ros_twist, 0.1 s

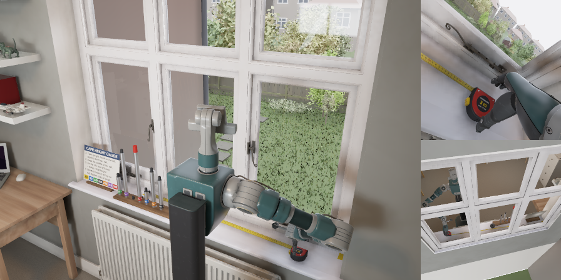R 494 -248 70, 14 -1 -99, 99 -3 14, 96, tips 15 -11 123, 21 104 125, 4 105 125, -12 104 122, -28 103 103. Base. Camera -940 -613 1233, 79 48 -39, 51 -86 -1

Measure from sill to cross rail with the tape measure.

twist: {linear: {x: -0.007, y: 0.002, z: -0.096}, angular: {x: 0.00, y: 0.00, z: 0.00}}
gripper: {position: 0.090}
thumb: {thumb_x: 0.001, thumb_y: -0.078, thumb_z: -0.016}
index: {index_x: 0.000, index_y: 0.019, index_z: -0.006}
middle: {middle_x: 0.000, middle_y: -0.011, middle_z: 0.000}
ring: {ring_x: 0.000, ring_y: 0.000, ring_z: 0.000}
little: {little_x: 0.000, little_y: 0.000, little_z: 0.000}
cmd_vel: {linear: {x: 0.000, y: 0.000}, angular: {z: 0.00}}
